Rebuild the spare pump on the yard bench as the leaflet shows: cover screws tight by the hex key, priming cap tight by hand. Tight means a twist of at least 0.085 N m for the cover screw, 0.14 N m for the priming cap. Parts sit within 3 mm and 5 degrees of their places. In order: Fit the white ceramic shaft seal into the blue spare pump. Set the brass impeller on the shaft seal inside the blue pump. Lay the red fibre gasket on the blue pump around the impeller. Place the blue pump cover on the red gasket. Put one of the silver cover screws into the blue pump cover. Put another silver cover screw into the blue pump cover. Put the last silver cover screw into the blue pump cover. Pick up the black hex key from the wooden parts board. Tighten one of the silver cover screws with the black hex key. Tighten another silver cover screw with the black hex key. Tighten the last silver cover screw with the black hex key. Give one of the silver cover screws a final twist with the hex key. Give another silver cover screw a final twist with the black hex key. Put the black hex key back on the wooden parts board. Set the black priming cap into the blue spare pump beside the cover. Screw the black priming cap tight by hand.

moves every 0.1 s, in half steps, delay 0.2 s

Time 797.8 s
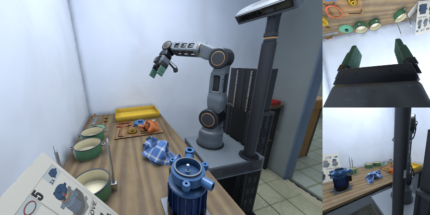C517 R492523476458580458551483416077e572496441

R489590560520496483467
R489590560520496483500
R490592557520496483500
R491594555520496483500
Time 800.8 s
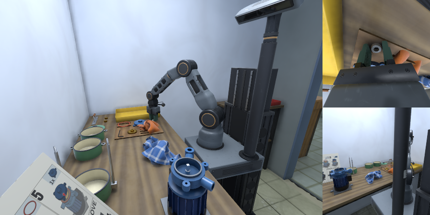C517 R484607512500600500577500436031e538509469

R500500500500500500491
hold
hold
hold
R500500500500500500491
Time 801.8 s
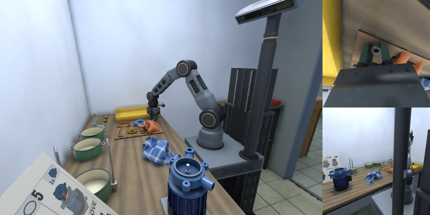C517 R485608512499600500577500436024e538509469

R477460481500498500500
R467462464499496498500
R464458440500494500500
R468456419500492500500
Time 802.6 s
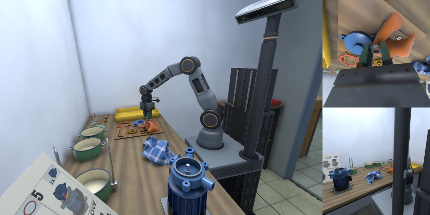C517 R474591488500600501581501442024e543503456

R500468395497492499500
R502470394500492500500
R506472394500492500500
R508472393498490501500
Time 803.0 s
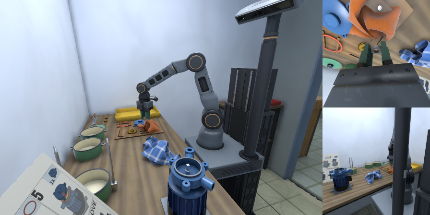C517 R474584466500600501585501447024e549500447

R511474393497492499500
R513474392499492498500
R514476394499492498500
R515476393498492501500
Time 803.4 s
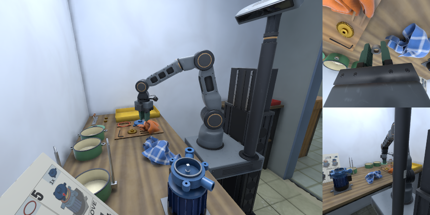C517 R476578443500600501588501453024e555498442

R515476393498492501500
R518478394499492498500
R520478393499492498500
R523480393500492500500
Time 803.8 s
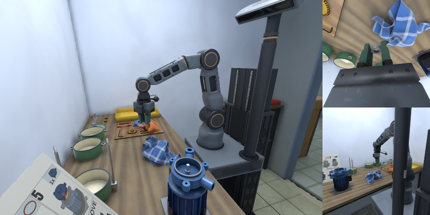C517 R479573420500600501591501458024e558498439

R523480393498492501500
R524482395497490499500
R525482394499490498500
R527482393500492500500
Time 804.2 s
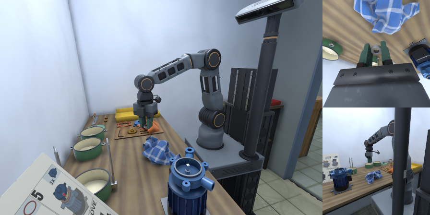C517 R484568397499600500593501464024e557498434

R528484395500492500500
R533484394497492499500
R533484394497492499500
R535486395500492500500
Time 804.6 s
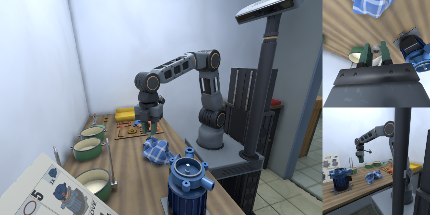C517 R490564375500600501595501470024e554500427

R539488398500492500500
R544488399499492498500
R551490402499492498500
R555494404498492501500
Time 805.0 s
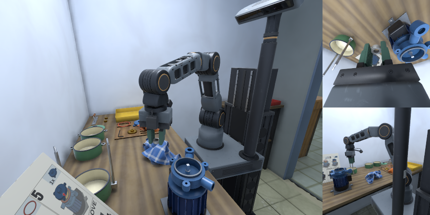C517 R499561353500600501597500476024e551503417

R561498419498492501500
R564502439499492498500
R555508467499494498500
R542512489
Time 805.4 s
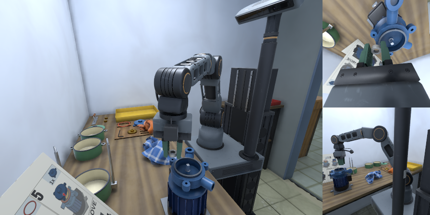C517 R511560335500600501598500481024e553507408

R523508500
R507504500
hold
hold
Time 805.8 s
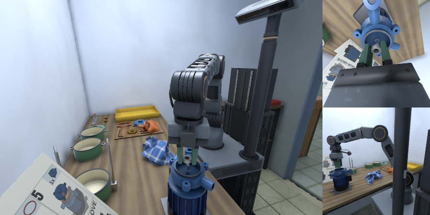C517 R517562334500600500598500482024e555506409

hold
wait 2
R503512501500498500500
R505522501
R504526502
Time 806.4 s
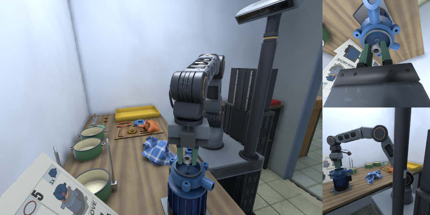C517 R517563334500600500599500483024e555506408

R501522502
R500522500
R500520500
R500514500
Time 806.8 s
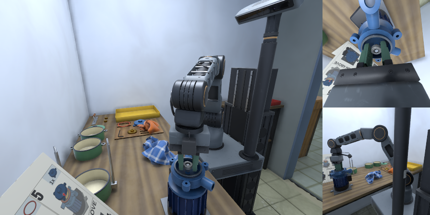C517 R518568334500600500599500483024e555506408

R501506497
R498504497
R497504499
R498508501
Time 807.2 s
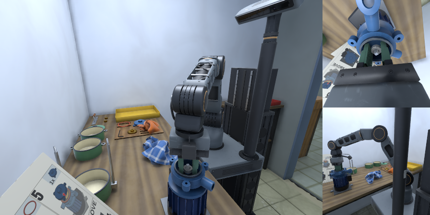C517 R518570334500600500599500483024e554506408

R500512500
hold
hold
hold
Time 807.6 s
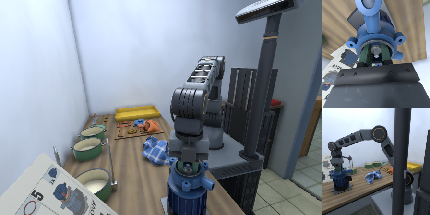C517 R518572334500600500599500483024e554507407

R500500500500500500510
R500500500500500500505
hold
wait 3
R501488502
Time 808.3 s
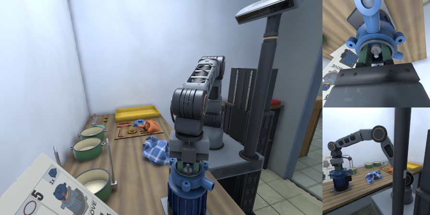C517 R518572333500600500599500483027e554507407

R501468502
R496452509498502501500
R487458522497506502500
R475472543494510501500
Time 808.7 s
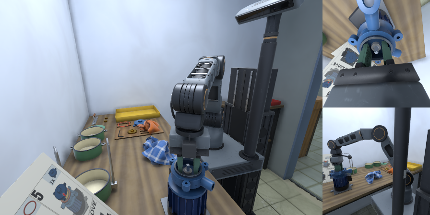C517 R518567334500600500598500483029e555506409

R464486568494514501500
R452494584492518502517
R449500591492520502500
R449504594490522503500
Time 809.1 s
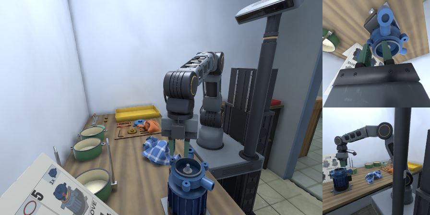C517 R509563350498600494596500471029e557501420

R449506594490522503500
R448506596490520503500
R448508596493520504500
R449510594493520504500
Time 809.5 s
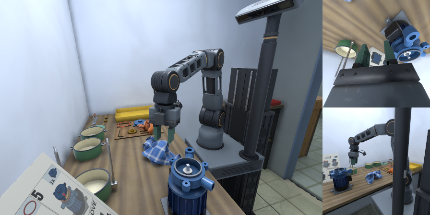C517 R499564368495599488591500458046e561498432

R449512594491522505500
R447512595492522507500
R449512594494520506500
R447514595494520506500
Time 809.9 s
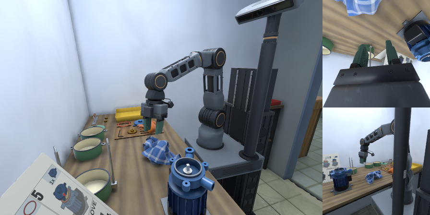C517 R489566388489598483583500444046e565497438

R447518595492522507500
R447518595493522509500
R447520595495520508500
R449520594495520508500
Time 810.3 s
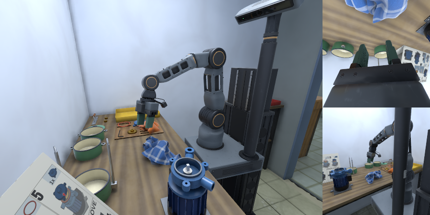C517 R478570409481596479573500432046e565497440

R449522594493520509500
R446524593493520509500
R446528593495522508500
R448532592495522508500
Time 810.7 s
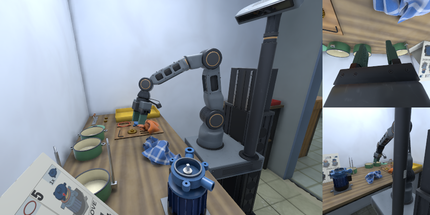C517 R467574429473594478562500422046e559497442

R449532591496520509500
R449538591496520509500
R448542589496522509500
R451550583496522509500
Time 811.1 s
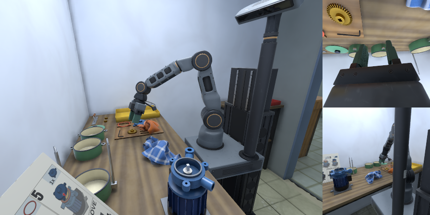C517 R457581448464591479549500413046e549500446

R459558571496520509500
R471560552498516508500
R481556530499512505500
R491540512500508504500
